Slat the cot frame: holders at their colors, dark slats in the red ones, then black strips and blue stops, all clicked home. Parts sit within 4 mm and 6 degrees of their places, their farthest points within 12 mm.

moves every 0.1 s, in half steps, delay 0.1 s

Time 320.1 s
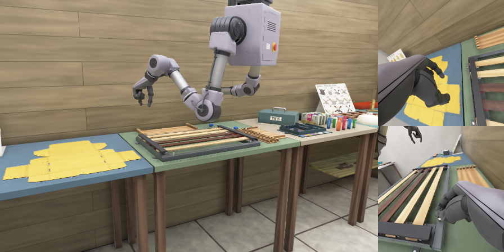C513 R540596720523571433406500467000t515542624i521553625m505549625r488541560l473539554e598538703 L446550596500600500585500447026t515482624i523425625m505457574r489460566l473462559e522551551

hold
hold
hold
hold
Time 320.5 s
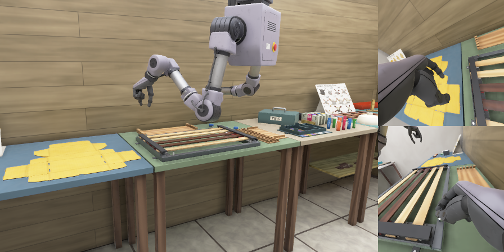C513 R540596720523571433406500467000t515542624i521553625m505549625r488541560l473539554e598538703 L446550596500600500585500447026t515482624i523425625m505457574r489460566l473462559e522551551

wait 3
Rt500499501i500503501m500499499
Rt500485503i502519504m500491488r500500501l500500501
Rt499470504i503537503m500488469r500499502l500500502
Rt498460501i504541499m500493461r500499504l500499503
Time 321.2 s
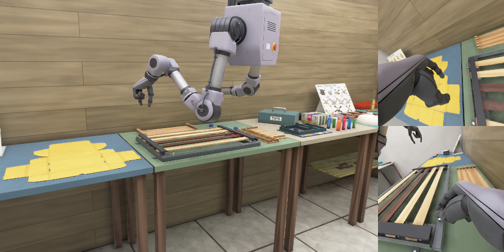C513 R540596720523571433406500467000t516539625i521559627m505546622r488541561l473539554e598538703 L446550596500600500585500447026t515482624i523425625m505457574r489460566l473462559e522551551

Rt501464498i503528497m500504465r500499505l500499504
Rt501473495i502517496
Rl500500502
Rm500501498
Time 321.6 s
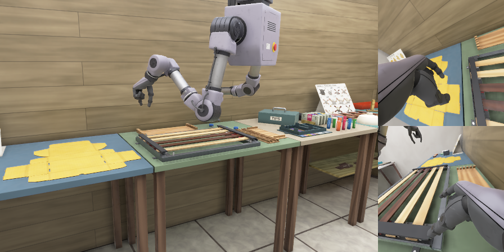C513 R540596720523571433406500467062t516495625i525601626m505542576r489540566l473538559e598538703 L446550596500600500585500447026t515482624i523425625m505457574r489460566l473462559e522551551

hold
Rt500505501i500499500
R500498496504500500500t500509501i500496501
R503498490512498503500t499512501i499493501
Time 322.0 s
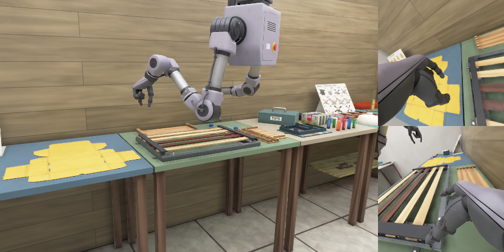C513 R540596720523571433406500467070t515489623i526604625m505543574r489540566l473538559e598538703 L446550596500600500585500447026t515482624i523425625m505457574r489460566l473462559e522551551

R505496482522498505500t499507500i499491500
R505492474528496507500t500506500i499490500
R506490470532496510500t500505500i500498500
R506490468535496512500t501518500i499487501m500500498r500500498l500500499
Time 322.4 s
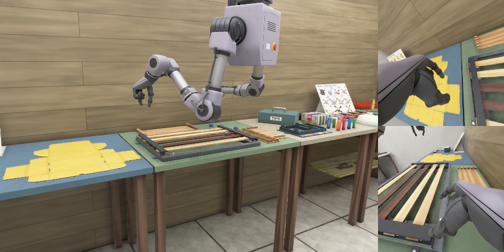C513 R540595717522580445406502465052t515501624i525593626m505543574r489540566l473538559e607540699 L446550596500600500585500447026t515482624i523425625m505457574r489460566l473462559e522551551

R508492466536496510500t500502500i500497500m500501500r500500499l500499500
R506492466534496510500t500506500i499494500l500499500
R504494466536496510500t499493500i500503499m500500501r500500501l500500501
R506496468536496510500t500495500
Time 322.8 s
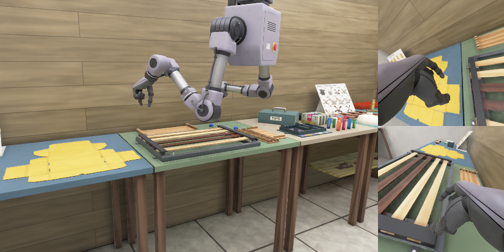C513 R541594712518592465407504463040t515510624i524586626m505544574r489540565l473537559e620542691 L446550596500600500585500447026t515482624i523425625m505457574r489460566l473462559e522551551

R508498468534496510500
R508498468534496510500
R506500466536496510500
R506500466536496510500
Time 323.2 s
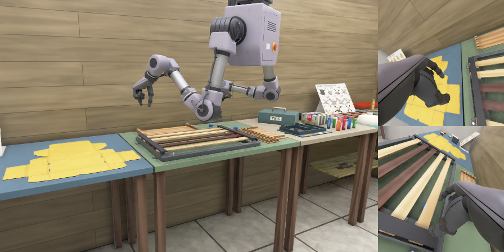C513 R542593706511599490408507462046t515505624i524588626m505544574r489540566l473537560e627545677 L446550596500600500585500447026t515482624i523425625m505457574r489460566l473462559e522551551

R506502466536496510500
R508504468536494510500
R506506468536496510500
R506506468536496508500
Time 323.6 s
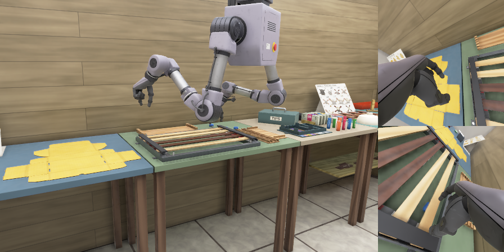C513 R544593699502598519408510461046t515504624i524588625m505544574r489540566l473537560e628548655 L446550596500600500585500447026t515482624i523425625m505457574r489460566l473462559e522551551

R506508468536496508500
R508508468536496510500
R507506474528496507500
R505504484520498505500
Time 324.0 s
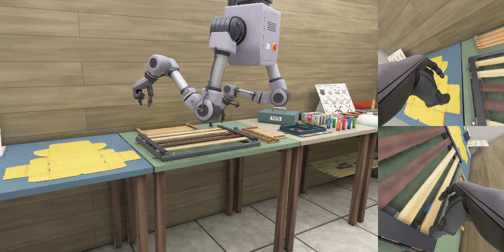C513 R545594694495590543409513462046t515504624i524588625m505544574r489540566l473537560e625545629 L446550596500600500585500447026t515482624i523425625m505457574r489460566l473462559e522551551

R500502494
hold
hold
hold
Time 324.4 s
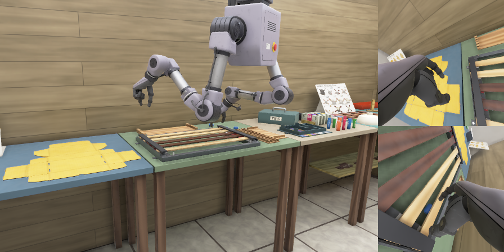C513 R545595692493586551409515462046t515504624i524588625m505544574r489540566l473537560e623542620 L446550596500600500585500447026t515482624i523425625m505457574r489460566l473462559e522551551

hold
hold
R500504498500500504500t500503500i500496500
R498510494497502512500t500506500i499492500
R497520488493502522500t500509500i500494500
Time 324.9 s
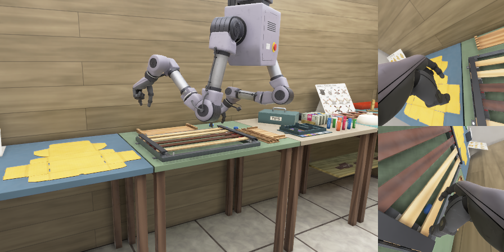C513 R545595691491586551408513462044t515506624i524586625m505544574r489540566l473537560e624542620 L446550596500600500585500447026t515482624i523425625m505457574r489460566l473462559e522551551

R495526486490504530500t500509500i500495500
R497530490493504526500t500502500i500495500
R496530496495504520500t500502500
R494528506497502512500t500501500
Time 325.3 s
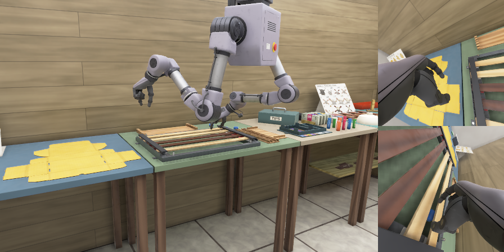C513 R543601689477585547407494465033t515513624i523578626m505544574r489540566l473537560e632540623 L446550596500600500585500447026t515482624i523425625m505457574r489460566l473462559e522551551

R493526512t500503500
R491524514t500506499i499492499m500500499r500500499l500500499
R491522512t500501500i500500501m500499500r500500501
R493520512i500502500m500500501r500500501
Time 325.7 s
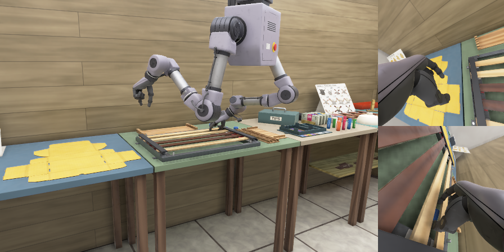C513 R542606691474585546407491465026t515518624i523573625m505544574r489540566l473538559e633542628 L446550596500600500585500447026t515482624i523425625m505457574r489460566l473462559e522551551

R493518512m500500501
R493516512
R493514510r500500499
R496510508
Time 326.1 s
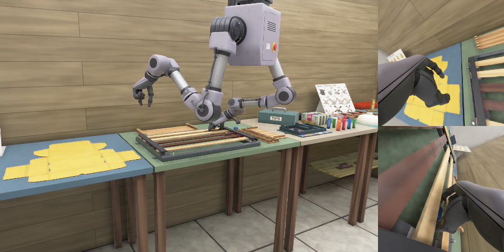C513 R540610694474585546407491465029t515516624i523577625m505543575r489540567l473537559e632543631 L446550596500600500585500447026t515482624i523425625m505457574r489460566l473462559e522551551

R498508504
hold
hold
R502502500t501502500i500499500
R504500502t501505500i500496500
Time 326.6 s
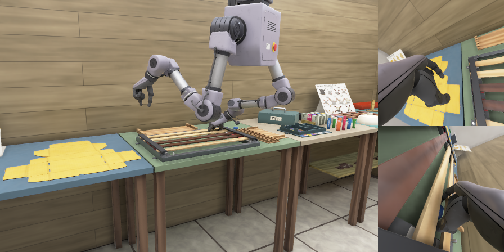C513 R540611694474585546407491465029t514516624i523577625m505543575r489540566l473537559e631544633 L446550596500600500585500447026t515482624i523425625m505457574r489460566l473462559e522551551

hold
Rt501505500i500496500
Rt500504500i499496500
Rt500504500i499496500
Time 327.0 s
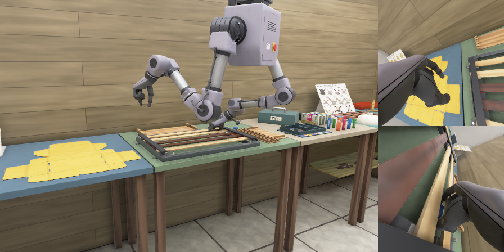C513 R540611695474585546407491465023t515520624i523573625m505543575r489540566l473537559e631544633 L446550596500600500585500447026t515482624i523425625m505457574r489460566l473462559e522551551

Rt500504500i499496500
Rt501504500i500496500
R500500500498500500500t501504500i500496500
R500500498494500498500i500497499m500500499
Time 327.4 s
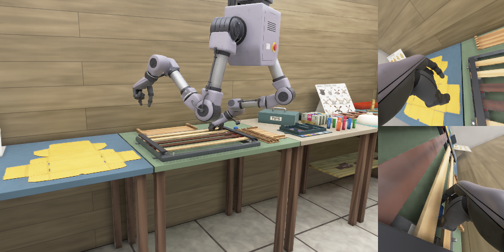C513 R540611695474585546407491465017t515524624i522569626m505543575r489540566l473537559e631544633 L446550596500600500585500447026t515482624i523425625m505457574r489460566l473462559e522551551

R502498496486500493500t501508498i499492498m500500497r500500498l500500499
R504494492477500489500t502513496i499488496r500500497l500500497
R504492492471500484500t502514496i499487496m500500497r500500497
R504488492469500484500t502514496i499486496m500500497r500500497l500500498
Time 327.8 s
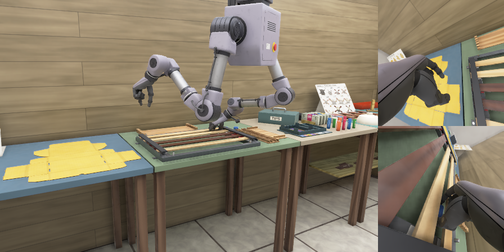C513 R541611693478590537406492466015t514526624i522568625m505543572r489540564l473538558e631545636 L446550596500600500585500447026t515482624i523425625m505457574r489460566l473462559e522551551

R504480492469500484500t502514497m500500497r500500497l500500498
R504472494479500489500m500500497r500500497l500500498
R500466496488500493500m500500497r500501497l500500498
R500458500496504498500
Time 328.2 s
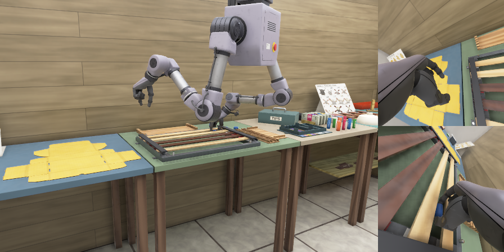C513 R542607691488598519406495467012t514527624i522566625m505543569r489540560l473538555e631546643 L446550596500600501585500447026t515482624i523425625m505457574r489460566l473462559e522551551

R498452508500508500500m500500497r500501498l500501498
R497462510500508500500
R497474510500508500500m500500497r500501498l500501498
R498486506
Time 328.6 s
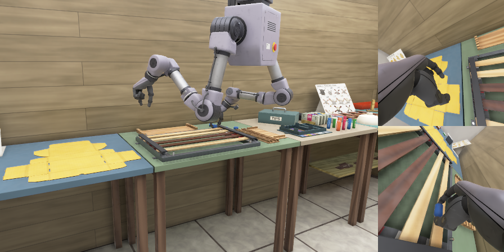C513 R542599692490598518404495471012t514527624i522566625m505544566r488541558l473538553e632546643 L446550596500600500585500447026t515482624i523425625m505457574r489460566l473462559e522551551

hold
Rt503513497m500501499r500501499l500501499
hold
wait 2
R500500508500508500500
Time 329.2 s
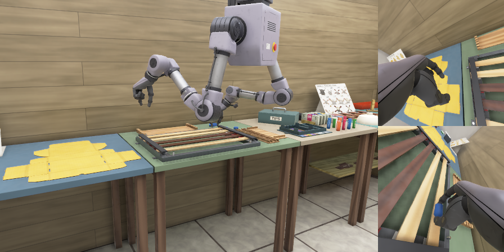C513 R542596693490598518404495474013t514527624i522566625m505544563r488543555l472540551e632546644 L446550596500600500585500447026t515482624i523425625m505457574r489460566l473462559e522551551

R497500516500514500500
R495500526500524500500
R492500536500532500500
R490500540500536500500
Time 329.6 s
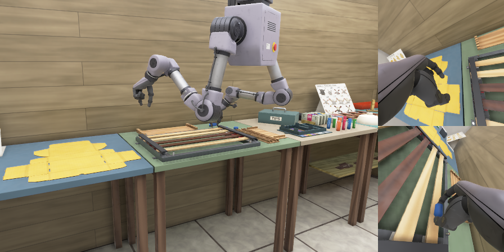C513 R541597695491598518402495480013t514527624i522566625m505544563r488543555l472540551e631546643 L446550596500600500585500447026t515482624i523425625m505457574r489460566l473462559e522551551

R490498542500536500500
R490500542500538500500
R492500542500538500500
R492500542500538500500
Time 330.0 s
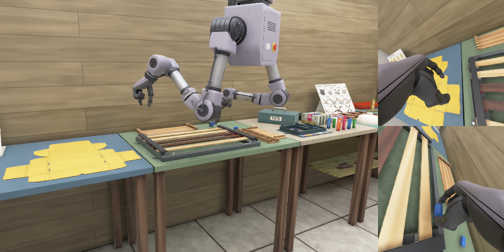C513 R540597705497598519401495510013t514527624i522566625m505544563r488543555l472540551e627548643 L446550596500600500585500447026t515482624i523425625m505457574r489460566l473462559e522551551

R492500542500536500500
R490500542500538500500
R490500542500538500500
R490500542500536500500
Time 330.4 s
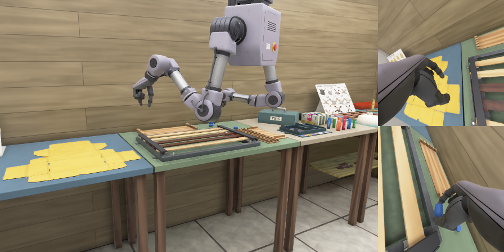C513 R538597714502598518407495537013t514527624i522566625m505544563r488543555l472540551e620550645 L446550596500600500585500447026t515482624i523425625m505457574r489460566l473462559e522551551

R492500544500536500500
R492500544500538500500
R492500542500538500500
R490502542500536500500
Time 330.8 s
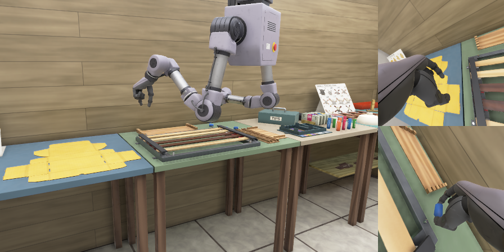C513 R536597722507598516420495560013t514527624i522566625m505544563r488543555l472540551e614552648 L446550596500600500585500447026t515482624i523425625m505457574r489460566l473462559e522551551

R490506542500536498500
R490518542500534498500
R490532538500528500500
R495544528500518500500
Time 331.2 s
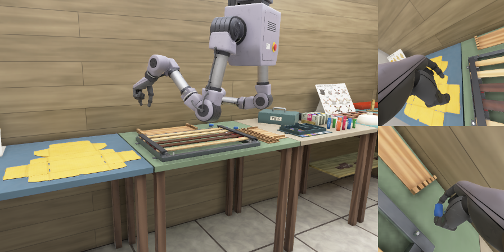C513 R534599731511599513439496579013t514527624i522566625m505544563r488543555l472540551e605553653 L446550596500600500585500447026t515482624i523425625m505457574r489460566l473462559e522551551

R495552516
R498544506
R498532500t504513497l500501500
R500520500
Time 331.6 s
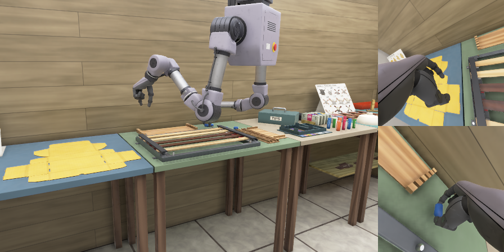C513 R533608735512599512446496584013t514527624i522566625m505544563r488543555l472540551e602553656 L446550596500600500585500447026t515482624i523425625m505457574r489460566l473462559e522551551

R500512500
hold
R500502500
hold
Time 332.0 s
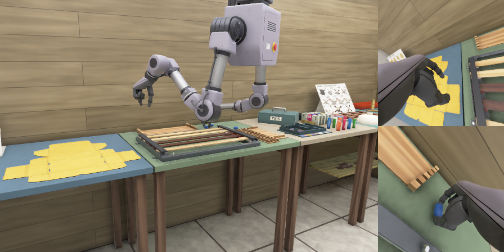C513 R533611735512599512446496584013t515527624i522565625m505544563r488543555l472540551e601553656 L446550596500600500585500447026t515482624i523425625m505457574r489460566l473462559e522551551

hold
Rt501507499i499494499
Rt500501500i500500501
Rt500499500i500501500
hold
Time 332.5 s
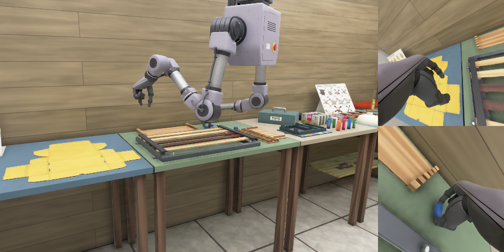C513 R533611735512598513445496584015t515525625i522566625m505544563r488543555l472540551e601553656 L446550596500600500585500447026t515482624i523425625m505457574r489460566l473462559e522551551

Ri500501500
Rt500499500i500502500
Rt501495500i501506500m500500501r500500501
Rt501489499i501512500m500499505r500498505l500499504
Rt500491500i501511501m500500506r500497506
